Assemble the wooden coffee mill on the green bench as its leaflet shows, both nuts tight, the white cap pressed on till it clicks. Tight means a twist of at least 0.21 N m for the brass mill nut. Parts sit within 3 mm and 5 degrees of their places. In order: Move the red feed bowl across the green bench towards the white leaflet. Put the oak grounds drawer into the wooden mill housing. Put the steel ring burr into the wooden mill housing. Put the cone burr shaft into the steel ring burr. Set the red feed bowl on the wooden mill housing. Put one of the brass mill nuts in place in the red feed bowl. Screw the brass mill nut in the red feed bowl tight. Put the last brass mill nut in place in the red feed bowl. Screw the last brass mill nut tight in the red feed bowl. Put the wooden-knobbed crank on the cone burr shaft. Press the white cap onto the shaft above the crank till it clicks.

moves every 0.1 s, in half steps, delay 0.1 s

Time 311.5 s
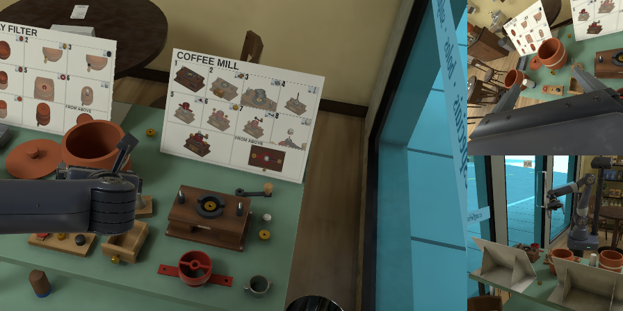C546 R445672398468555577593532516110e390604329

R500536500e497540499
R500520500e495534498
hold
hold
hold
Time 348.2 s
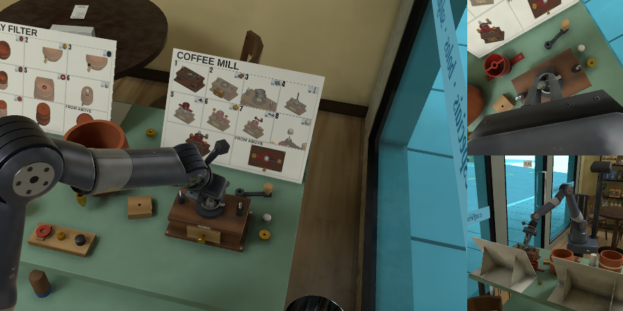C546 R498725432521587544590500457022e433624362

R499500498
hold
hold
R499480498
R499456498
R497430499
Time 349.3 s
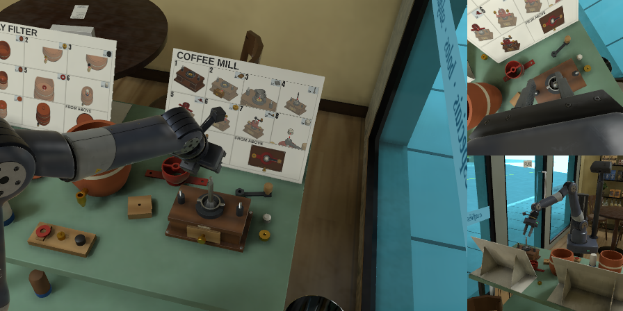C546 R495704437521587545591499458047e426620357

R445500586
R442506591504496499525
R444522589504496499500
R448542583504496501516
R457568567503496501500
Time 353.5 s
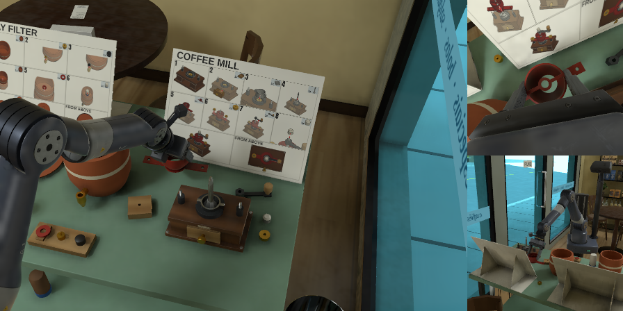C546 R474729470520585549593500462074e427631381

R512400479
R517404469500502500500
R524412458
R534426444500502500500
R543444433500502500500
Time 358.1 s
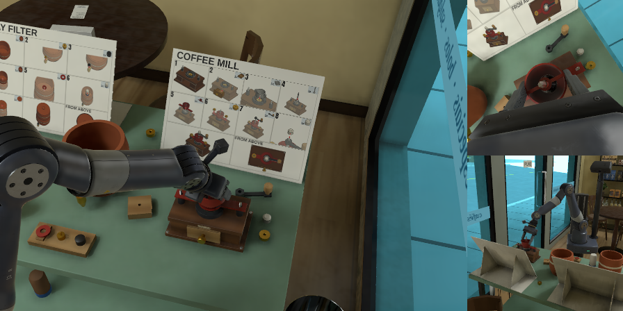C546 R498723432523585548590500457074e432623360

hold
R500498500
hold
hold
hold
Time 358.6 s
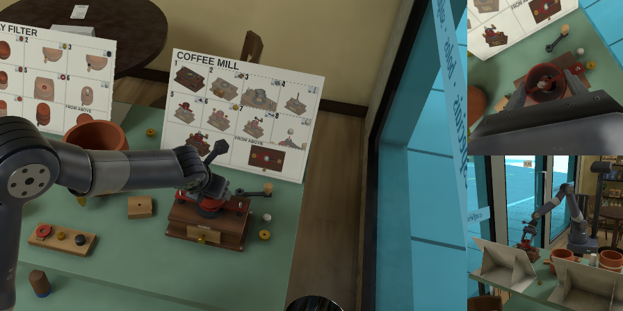C546 R499723432523585548590500457074e432623360

hold
hold
R499500498500500500514
R497500499500500500512
hold
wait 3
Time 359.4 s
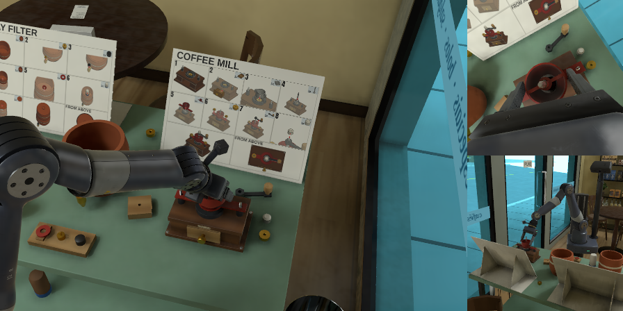C546 R498723432523585547590500457086e432623360

R500480500500498500500
R498458501497496499500
R496440506496486493500
R490430514492474484497
R483438525487456473500
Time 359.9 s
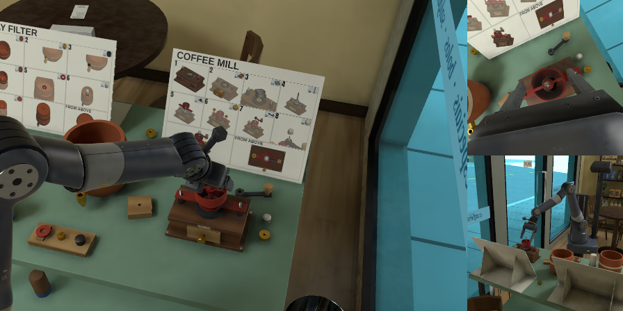C546 R498714433522585547593496464086e429621358

R478456535480440465496
R474478543475426458500
R472494548473416452497
R470500548471414453500
R470500548471412453497
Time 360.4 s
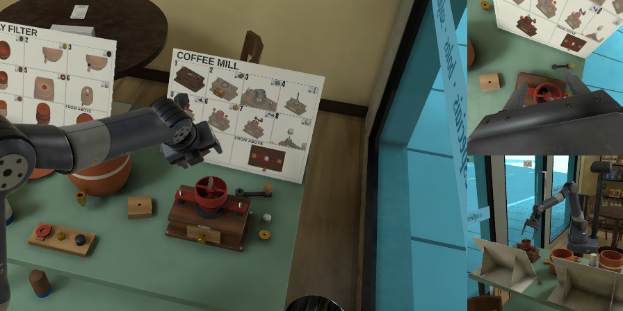C546 R491706444525586544586459532077e425620360

R470500548471412453500
R470498548469414453497
R470500548470414455500
R470498548470412455497
R472498548468410456500
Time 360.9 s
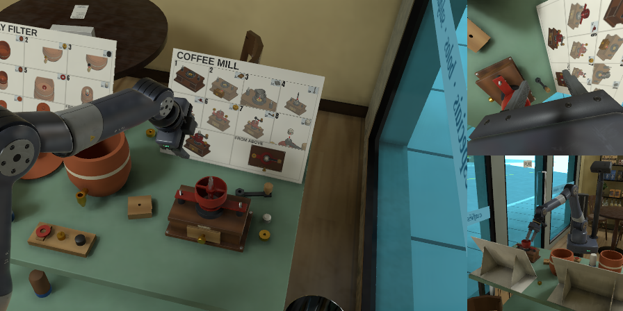C546 R483706458528587541510456589068e423623368

R472500548466412457497
R470500548466412457500
R470498548467410458497
R471498546467410460500
R470500548467410460497
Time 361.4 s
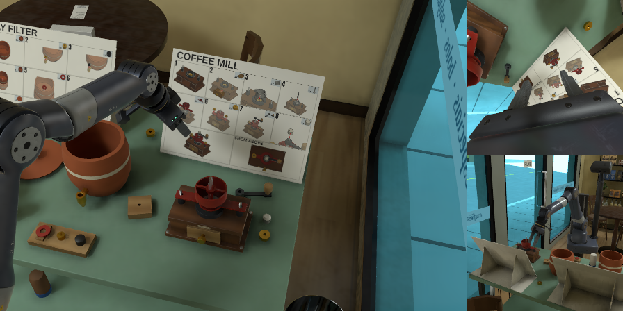C546 R476706470530588537433492573062e422627377

R470500548466412461500
R472498548466412461497
R472498548466410461500
R469498546464408462497
R469498546464408462500
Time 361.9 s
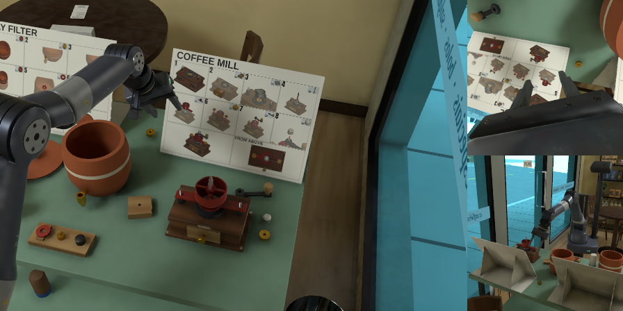C546 R467706485532589534410539483053e420633387

R471498546464410464497
R472500548463410466500
R470504548463410466497
R471512546463410466500
R471520546463410466497
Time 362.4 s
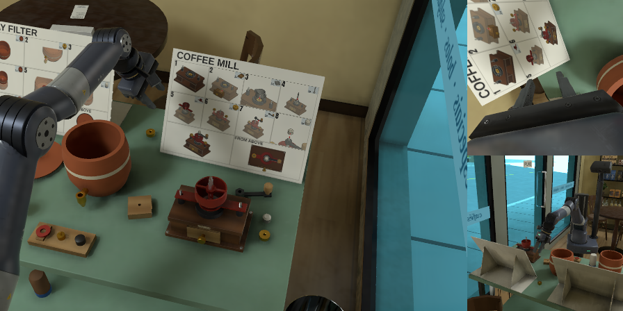C546 R459707499533589530473540412047e417643398

R472542548461410467500
R473562545464416470500
R479582537471430476500
R486592526479448482500
R491594516486468490500
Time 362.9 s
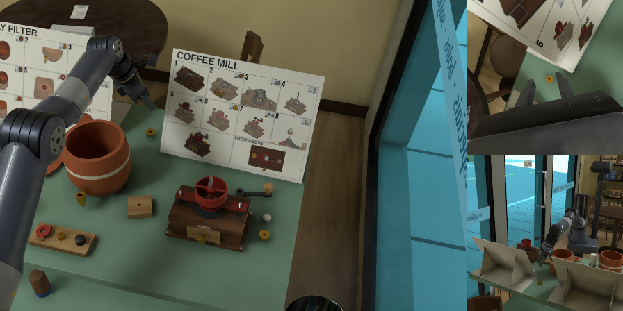C546 R452723511536590527550506414044e415661411

R494584508492482494500
R499562503
R498540501
R499520498
R499504498
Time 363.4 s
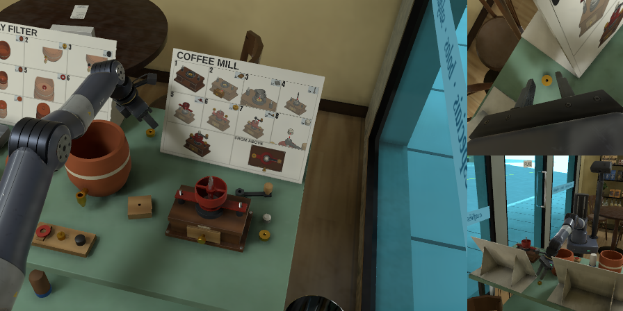C546 R451742513536590526560499420044e414670416

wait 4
R501498497
hold
R501496497
hold
hold
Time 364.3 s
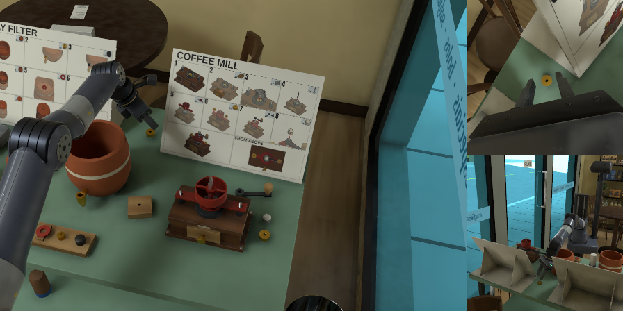C546 R451742512536590526560499420044e414670416

hold
R500512500
R501524502
R501534502
R501540502
R500536500
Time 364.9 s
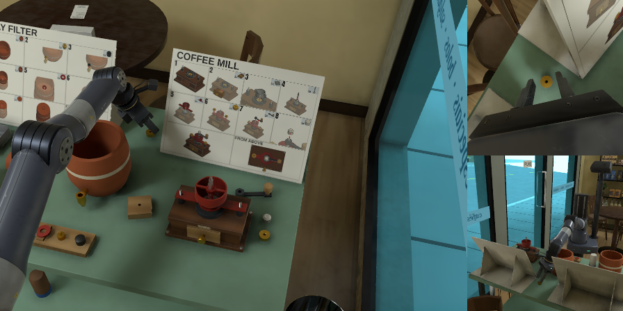C546 R451748513536590526560499420044e415673417

R499524498
R499510498
hold
hold
R499498498500498500472
hold
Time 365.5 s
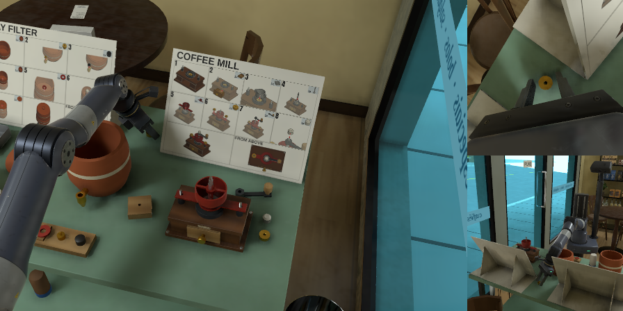C546 R451752513536590526560499420044e415676417

hold
hold
hold
hold
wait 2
R501482497
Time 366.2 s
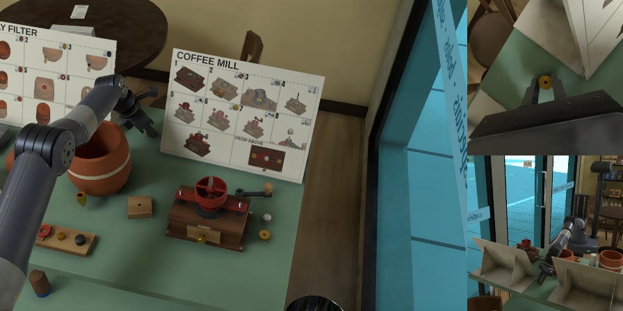C546 R451752513536590527561499421027e415676417

R501462496
R503436490500502500500
R505420484500504500500
R511408471500508500500
R515410457500510500500
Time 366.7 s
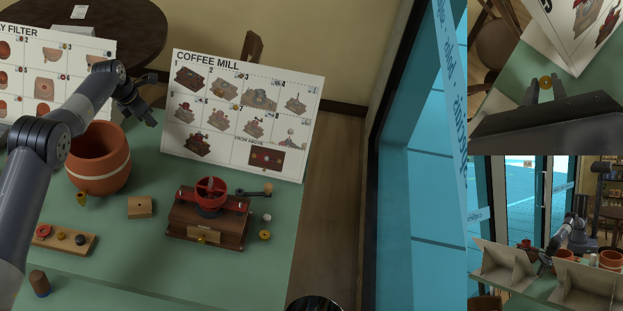C546 R452738511536590526559499419027e415668415

R520418442500512500500
R526430428500516500500
R532444415500520500500
R533458411498520501500
R535472406498522501500
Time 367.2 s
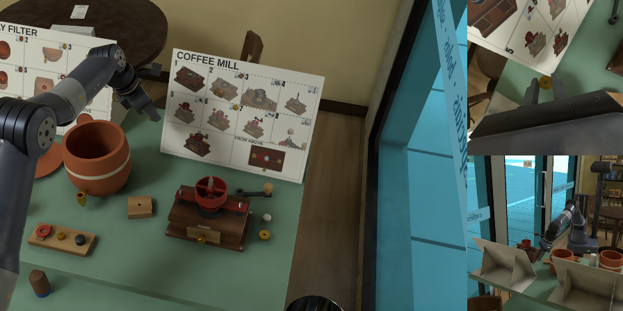C546 R459719492540589521547500412027e415647402

R537484403498522501500
R536492401498522501500
R537496399500524500500
R537500399500524500500
R537502399498524501500
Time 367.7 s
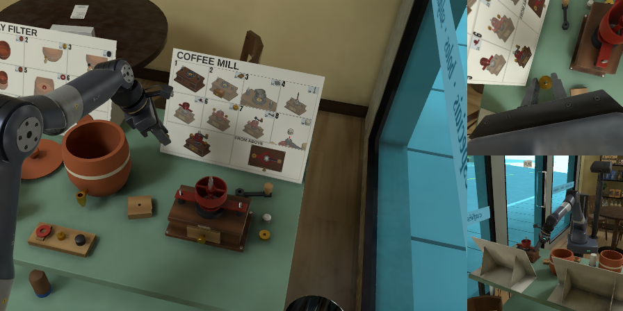C546 R468715469542590513529500404027e417632386

R536504401498522501500
R536508401500522500500
R532512409500520500500
R527516423497518499500
R520520447497514499500
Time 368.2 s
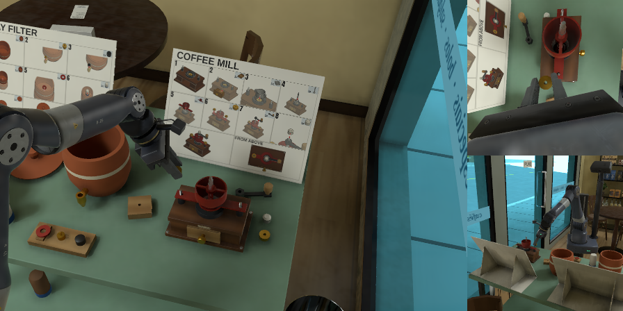C546 R479718440544590503507500400027e419624373

R511520469
R504512486500502500500
R501504496
hold
hold
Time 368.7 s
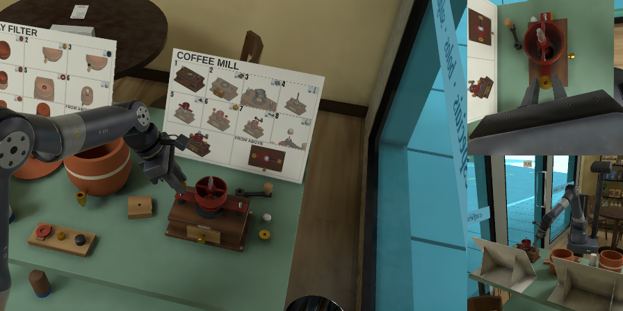C546 R481722434544590500502499400027e420623371

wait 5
R500502500
R499504503
R499506503
R500508500
R499508498
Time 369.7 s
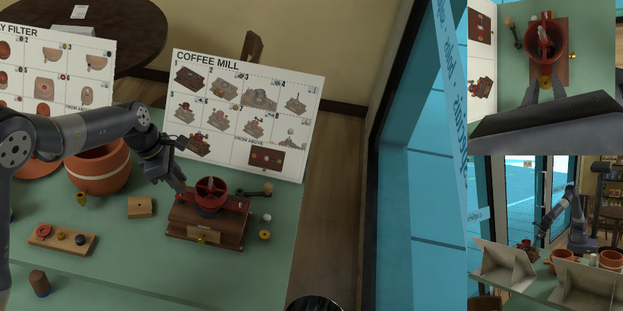C546 R481722435544590500503499400027e420624372

R499508498
R499508498
R499510498
R499508498
R500508500
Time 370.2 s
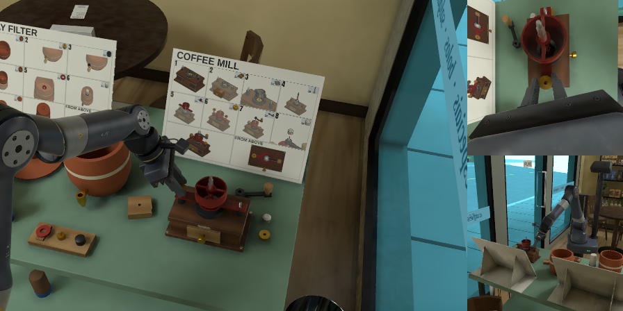C546 R481725435544590500503499400027e421625373

R500506500
R499498498
hold
hold
hold
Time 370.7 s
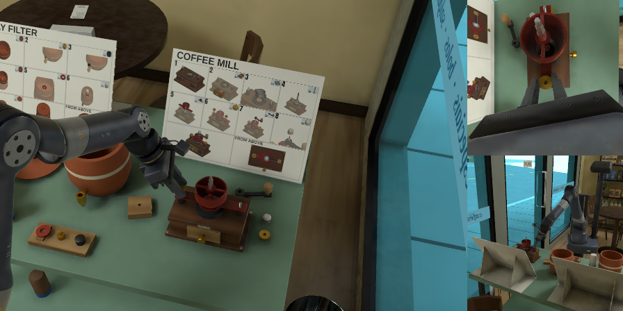C546 R481726435544590500503499400027e421625373

hold
hold
R500498500500500500514
R500498500500500500506
hold
R499500498
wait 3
R499480498
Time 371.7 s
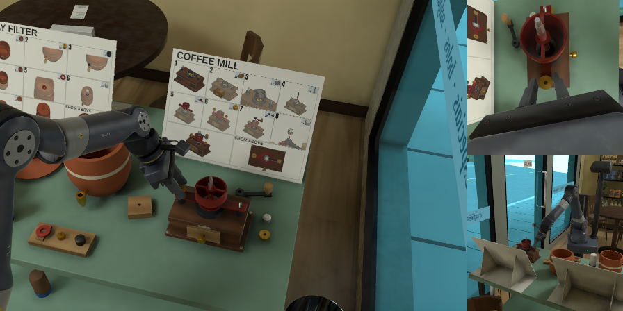C546 R481726435544590500503499400033e421625373

R499462498499498503503
R497450499497492510500
R498448501494486519506
R496460499492476532500
R496480499491470541504
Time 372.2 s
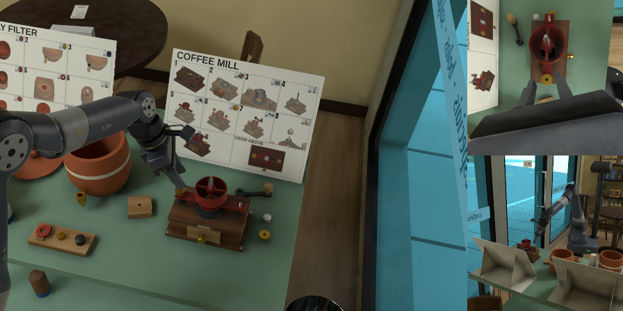C546 R480715435535594500511496401039e420623369

R496496499491468543500
R496506499494470538500
R496512499497476528500
R497514499499486517500
R497510499501494508500
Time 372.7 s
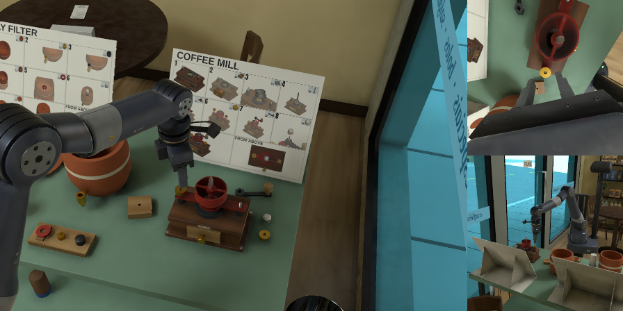C546 R479716435502600499537499407043e429627372

hold
hold
hold
R499512498
R501524497
R502536499498498501500
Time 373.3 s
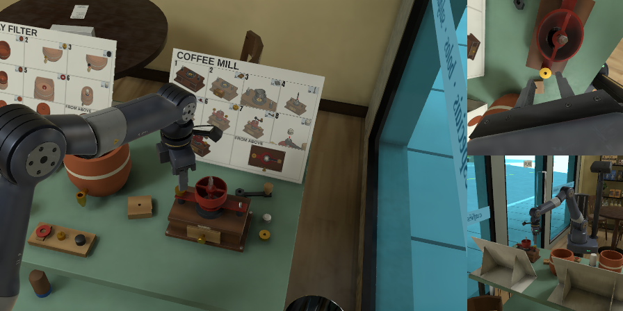C546 R479718435500600500538500407043e430628373

R499540498
R499536498
R499524498
R500512500
hold
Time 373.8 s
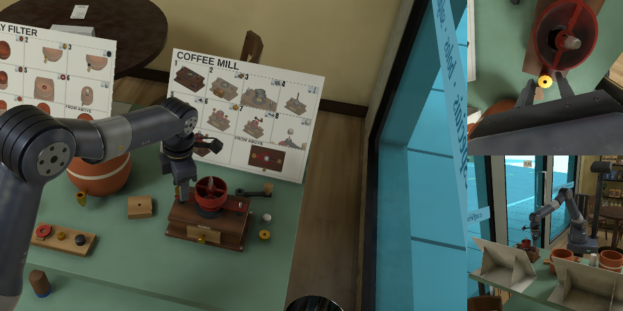C546 R479727435500600499539499408043e432630375

hold
R499498498502500499472
hold
hold
hold
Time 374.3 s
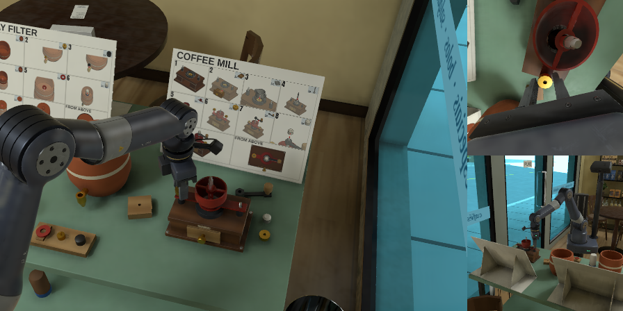C546 R479728435500600500539500408028e432630375

hold
hold
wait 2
R500498500500528500500
R500498500500558500500
R500498500500582500500
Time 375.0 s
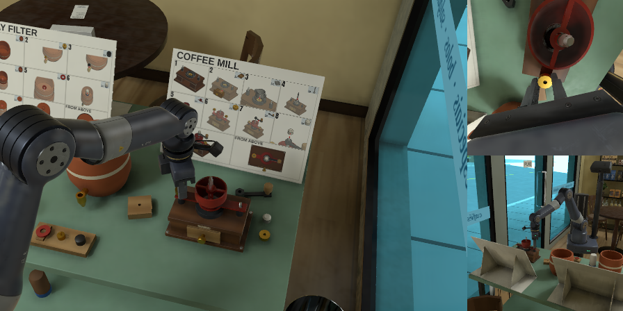C546 R479728435500600499525499403026e432630375

R500498500500602500500
R500498500500608500500
R500498500500608500500
R500498500500608500500
R500498500500610500500
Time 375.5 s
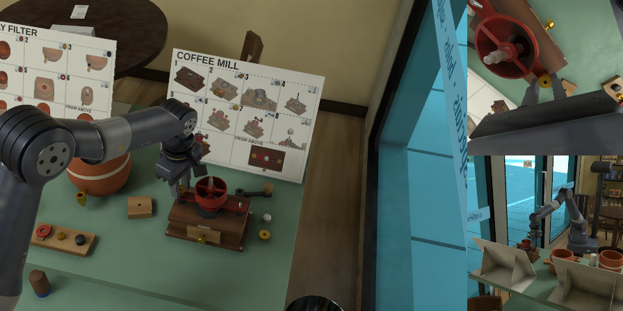C546 R479728435500600499435500424026e432630375

R500498500500610500500
R500498500500610500500
R500498500500610500500
R500498500500608500500
R500498500500610500500
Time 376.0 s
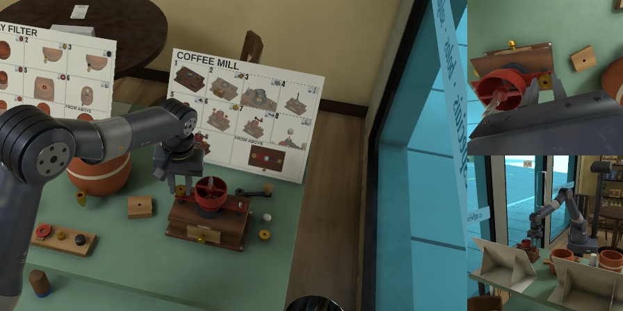C546 R479728434500600499402500518026e432630375

R500498500500608500500
R500498500500608500500
R500498500500610500500
R500498500500608500500
R500498500500608500500
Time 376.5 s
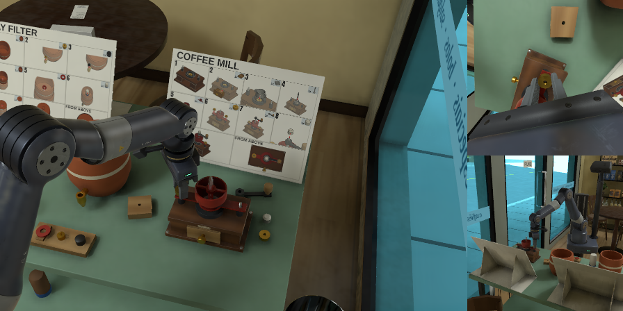C546 R479728435500600499456501590026e432630375

R500498500500610500500
R500498500500610500500
R500498500500610500500
R500498500500608500500
R500498500500610500500
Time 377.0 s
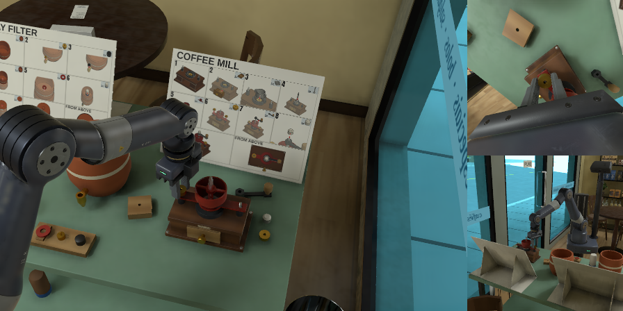C546 R479728435500600499563501577026e433631375

R500498500500608500500
R500498500500610500500
R500498500500606500500
R500498500500590500500
R500498500500570500514
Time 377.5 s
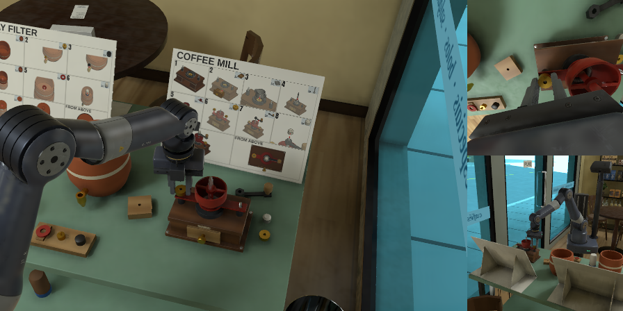C546 R479728435500600499599500488026e433630375

R500498500500540500507
hold
hold
R499500498500496500500
R499500498500472500500
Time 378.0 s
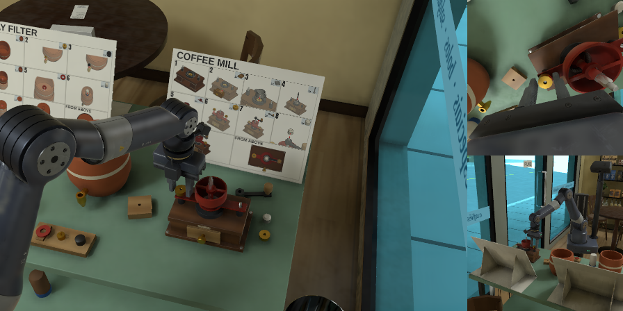C546 R479728435500600499593500464033e433631375

R497500499500444500500
R497500499500418500500
R499498498500400500500
R499498498500392500500
R499498498500392500500
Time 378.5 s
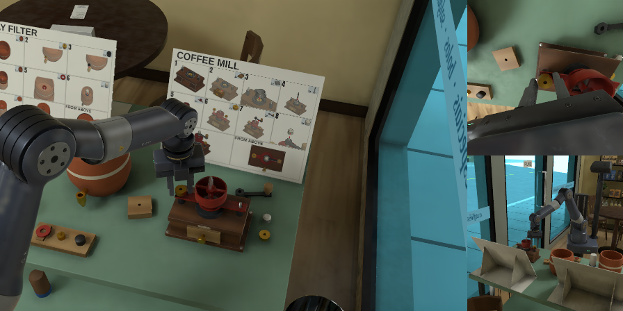C546 R479728435500600499595500532033e432631375

R499500498500392500500
R500498500500390500500
R500498500500390500500
R499500498501390502500
R499500498501392502500
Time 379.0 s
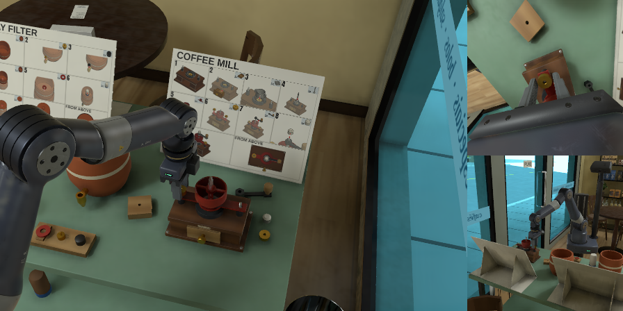C546 R479728435500600499531501595033e432631375

R499498498500392500500
R499498498500392500500
R499498498500390500500
R500500500500390500500
R498500501500390500500
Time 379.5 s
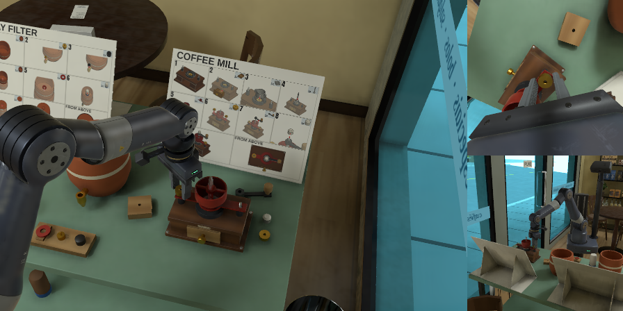C546 R479728434500600499427501568033e433631375

R499500498500390500500
R499498498500392500500
R499498498500390500500
R500498500500392500500
R500498500500392500500
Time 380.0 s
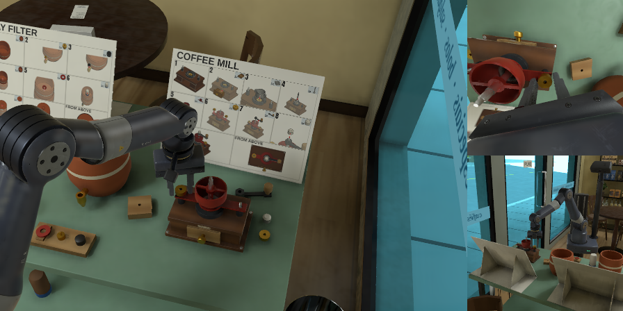C546 R479728435500600499405500470033e432631375

R499500498500392500500
R499500498500390500500
R499498498500390500500
R499498498500392500500
R499498498500396500500
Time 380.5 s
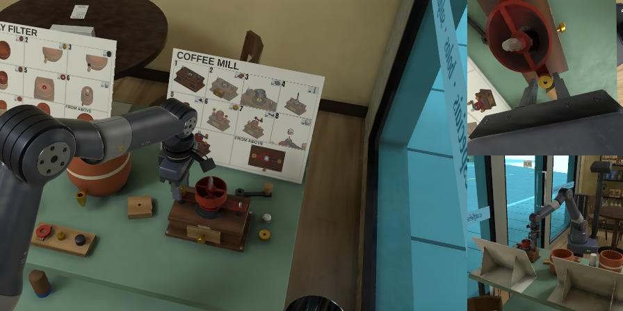C546 R479728435500600499477499403033e432631375

R500500500500410500500
R500500500500430500500
R499498498500460500500
R499498498
hold
